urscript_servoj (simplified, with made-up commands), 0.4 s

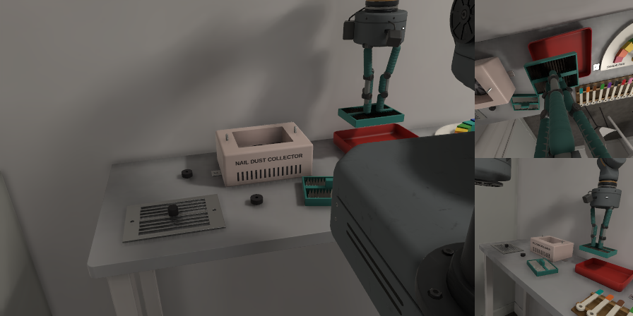R joints 14 -8 39 97 -14 52 -54, 603 -85 120, -1 0 -100, 55 -83 0, 19. Torso joints 779. Camera -187 321 417, 89 -11 -44, -15 -99 -5
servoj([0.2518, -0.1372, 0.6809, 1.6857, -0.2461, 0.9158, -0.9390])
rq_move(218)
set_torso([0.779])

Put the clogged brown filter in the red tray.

servoj([0.2930, -0.1176, 0.7844, 1.6874, -0.2137, 0.7751, -0.9618])
rq_move(230)
